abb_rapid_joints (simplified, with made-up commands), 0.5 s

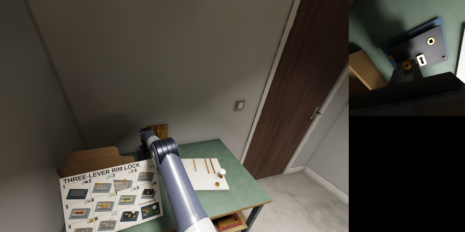R joints -7 71 34 0 75 -161, 705 85 79, -1 0 -100, -19 -98 0, 25. Torso joints 582. Base. Camera 29 126 776, 84 -27 -47, -31 -95 0
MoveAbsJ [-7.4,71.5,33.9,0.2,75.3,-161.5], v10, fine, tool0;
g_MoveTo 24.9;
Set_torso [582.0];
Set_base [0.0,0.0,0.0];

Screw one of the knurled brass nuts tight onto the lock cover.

MoveAbsJ [-7.4,72.5,34.3,0.2,73.9,-161.5], v10, fine, tool0;
g_MoveTo 13.7;
Set_base [0.1,-0.1,0.0];
